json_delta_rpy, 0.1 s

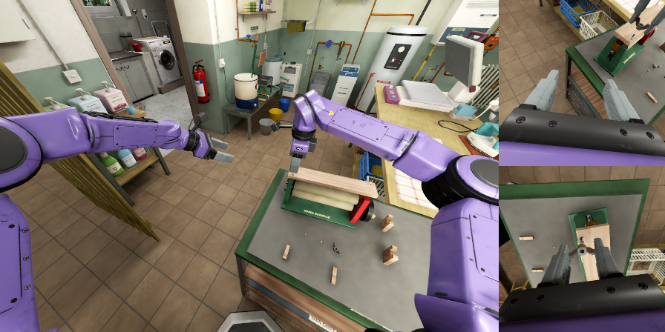R 555 -194 1094, 0 -1 -100, 93 -37 1, 38. L 624 49 1109, 25 -79 -57, -95 -30 0, 70. Base. Camera 132 -5 1501, 72 -4 -69, -6 -100 0

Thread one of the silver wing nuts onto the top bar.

{"right": {"position": {"x": 0.0, "y": -0.2, "z": -4.1}, "grip": 0.32}}
